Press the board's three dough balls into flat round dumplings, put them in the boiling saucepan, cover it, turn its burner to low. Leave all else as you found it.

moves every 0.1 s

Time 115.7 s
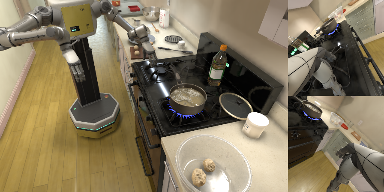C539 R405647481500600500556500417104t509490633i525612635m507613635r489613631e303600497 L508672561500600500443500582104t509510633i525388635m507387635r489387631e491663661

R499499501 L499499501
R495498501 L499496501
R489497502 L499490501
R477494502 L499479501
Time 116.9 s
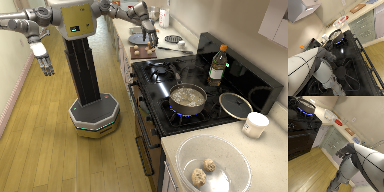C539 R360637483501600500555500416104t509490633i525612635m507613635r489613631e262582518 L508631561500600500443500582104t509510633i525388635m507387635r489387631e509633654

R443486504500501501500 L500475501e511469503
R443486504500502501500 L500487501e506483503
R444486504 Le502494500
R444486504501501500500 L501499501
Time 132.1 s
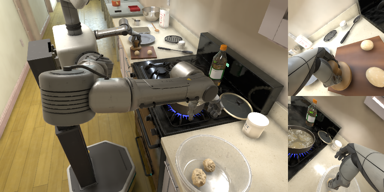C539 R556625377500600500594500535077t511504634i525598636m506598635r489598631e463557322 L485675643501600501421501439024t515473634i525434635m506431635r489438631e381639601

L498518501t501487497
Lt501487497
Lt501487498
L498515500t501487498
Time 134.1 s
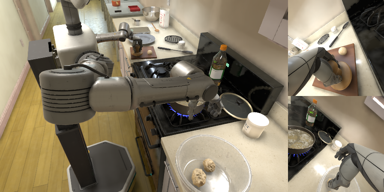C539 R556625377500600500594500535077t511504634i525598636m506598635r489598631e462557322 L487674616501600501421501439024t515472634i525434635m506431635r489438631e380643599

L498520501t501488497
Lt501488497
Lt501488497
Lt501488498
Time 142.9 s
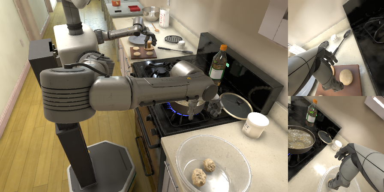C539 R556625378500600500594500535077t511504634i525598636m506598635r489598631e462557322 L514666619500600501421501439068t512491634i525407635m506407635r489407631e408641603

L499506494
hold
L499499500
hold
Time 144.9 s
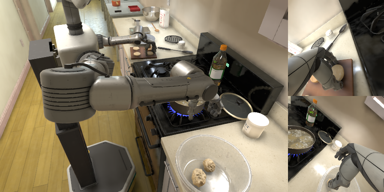C539 R556625378500600500594500535077t511504634i525598636m506598635r489598631e462557322 L515681618500600500421500439057t512487634i525414635m506413635r489412631e407649599

Lt501491500i500505500m500505500r500505500
Lt501497500i500504500m500505500r500504500
Lt501497500
Lt500499500i500500501m500501500r500504500
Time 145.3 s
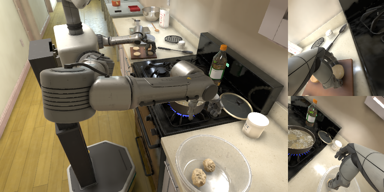C539 R556625378500600500594500535077t511504634i525598636m506598635r489598631e462557322 L515680618500600500421500439049t513483634i525418635m506417635r489418631e407649599

Lt500495499i499501500m500501499r500505500
Li499502500m500502500
Lr500503500
Lt500497500i500502500
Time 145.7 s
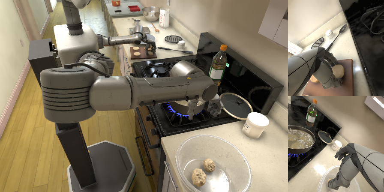C539 R556625378500600500594500535077t511504634i525598636m506598635r489598631e462557322 L515680618500600500421500439045t514480634i524419635m506418635r489422632e407649599

Lt500497500i500502500m500502500r500502500
L499499500t500497500
L499493500t500497500m500502500r500502500
L499486498499500499500
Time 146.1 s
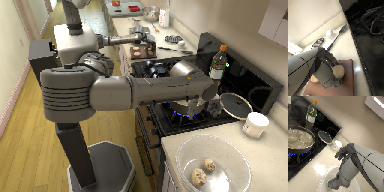C539 R556625378500600500594500535077t511504634i525598636m506598635r489598631e462557322 L515679618500600500421500439044t514479634i524420635m506419636r489424632e408648599

L501477490496501497500m500502500
L503472480492502495500r500502500
L507470464486503491500
L509473451481504487500i500501500m500502499e500508495
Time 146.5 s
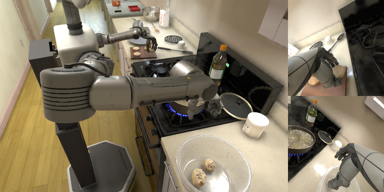C539 R556625378500600500594500535077t511504634i525598636m506598635r489598631e462557322 L518668606510599486419500442043t514479634i524420635m506420636r489425632e408647600

L511474443478504485500
L512474440478505485500
L513474439481507488500
L514474438486510492500
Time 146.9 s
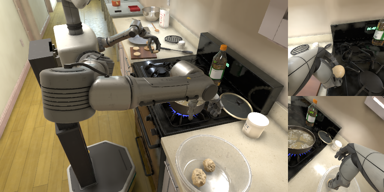C539 R556625378500600500594500535077t511504634i525598636m506598635r489598631e462557322 L524657581525588459414500449042t514479634i524421635m506420635r489426632e409654596

R499499500 L515473438492512496500
L516472437497514498500
L516472436499515500500
L515472437500515500500
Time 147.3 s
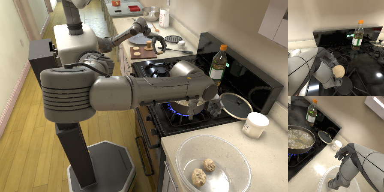C539 R556625378500600500594500535077t511504634i525598636m506598635r489598631e462557322 L531647555517585451406500466042t514479634i524421635m506420635r489426632e424653594

L515472437500515500500i500501500
L515473436500515500500
L515475436499515500500
L516478435499515499500
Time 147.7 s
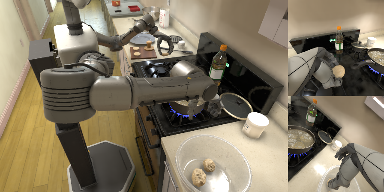C539 R556625378500600500594500535077t511504634i525598636m506598635r489598631e462557322 L537636528506585448401500487042t514479634i524421635m506420635r489426632e445648590

L516484435499515499500
L516490433500514500500
L516496433500514500500e546497463
L516500432500513499500e542498460
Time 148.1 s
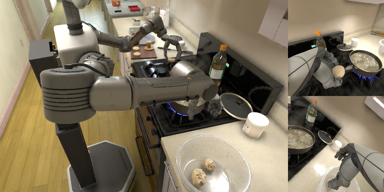C539 R556625378500600500594500535077t511504634i525598636m506598635r489598631e462557322 L544633500495586449400499508042t514479634i524421635m506420635r489426632e465644578

L516504431503511498500e540495458
L516506431507508498500
L515509431512505497500
L514511431516503496500
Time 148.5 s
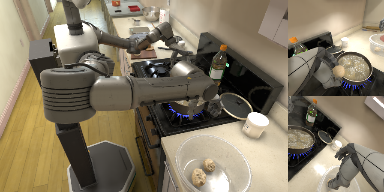C539 R556625378500600500594500535077t511504634i525598636m506598635r489598631e462557322 L551637472492592461402499519041t514479634i524421635m506420635r489426632e482640560

L514512430518503495500e540465451
L514514432517502495500e538449457
L513517441516502495500e531454455
L511521451515502495500e521472451
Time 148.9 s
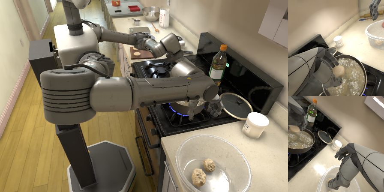C539 R556625377500600500594500535077t511504634i525598636m506598635r489598631e462557322 L557644447496599484403499523041t514479634i524421635m506420635r489426632e497623541

L507526463513502496500e512490455
L504529474511501496500e506499464
L503525485508500497500
L501517492505500498500
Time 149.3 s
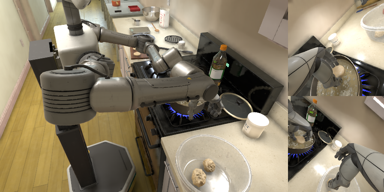C539 R556625378500600500594500535077t511504634i525598636m506598635r489598631e462557322 L559655437499600499403499524041t514478634i524421635m506420635r489426632e501620526

L500508497
hold
L499500501
hold
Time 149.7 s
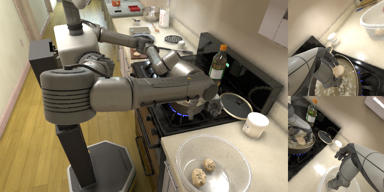C539 R556625378500600500594500535077t511504634i525598636m506598635r489598631e462557322 L559656436500600500403500524041t514478634i524421635m506420635r489426632e501621525

hold
hold
L498498502
hold
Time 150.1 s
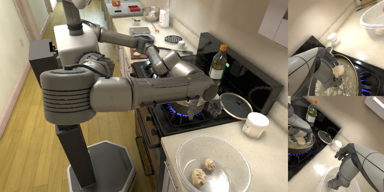C539 R556625378500600500594500535077t511504634i525598636m506598635r489598631e462557322 L559656437500600500403500524041t514478634i524421635m506420635r489426632e501621525

L498499502
hold
hold
hold
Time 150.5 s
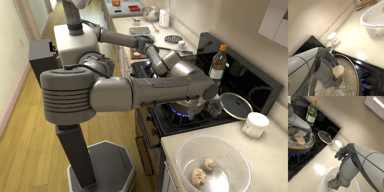C539 R556625378500600500594500535077t511504634i525598636m506598635r489598631e462557322 L559656437500600500403500524041t514478634i524421635m506420635r489426632e501621525

Lt500499500r500499500
Lt499503500i500496500m500497500r500493500
Lt499507500i500492500m500492500r500488500
Lt499508500i500491500m500491500r500488500
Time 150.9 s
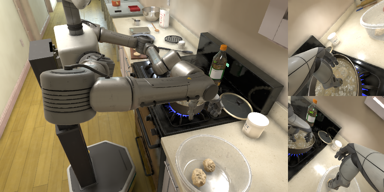C539 R556625378500600500594500535077t511504634i525598636m506598635r489598631e462557322 L559656437500600500403500524050t513482634i524416635m506415635r489417632e501621525

Lr500491500
hold
hold
hold
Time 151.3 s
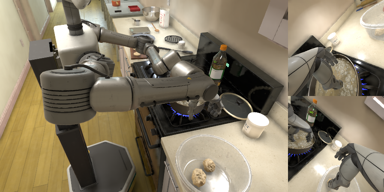C539 R556625378500600500594500535077t511504634i525598636m506598635r489598631e462557322 L559656437500600500403500524059t513486634i525412635m506411635r489411632e501621525

L498495502
L497487504500499499500
L494477512500497499500
L489468524500494500500
